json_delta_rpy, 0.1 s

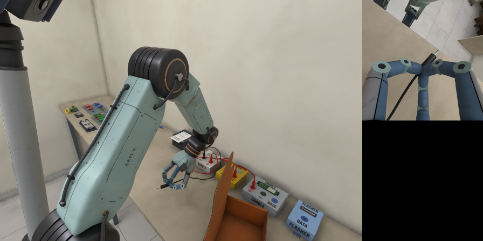R 283 120 108, -61 16 -78, -1 98 21, 2, tips 0 -10 132, 6 3 129, -8 6 132. Base. Camera -26 -288 629, 61 67 -43, 74 -67 1

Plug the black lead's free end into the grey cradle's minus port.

{"arm": {"position": {"x": 5.5, "y": 2.2, "z": 9.9}, "rotation": {"roll": -0.8, "pitch": 1.8, "yaw": -3.1}, "grip": 0.00, "thumb": {"thumb_x": 0.0, "thumb_y": 1.8, "thumb_z": -0.4}, "index": {"index_x": -1.0, "index_y": -0.9, "index_z": 0.1}, "middle": {"middle_x": 1.0, "middle_y": 0.1, "middle_z": -0.9}}}
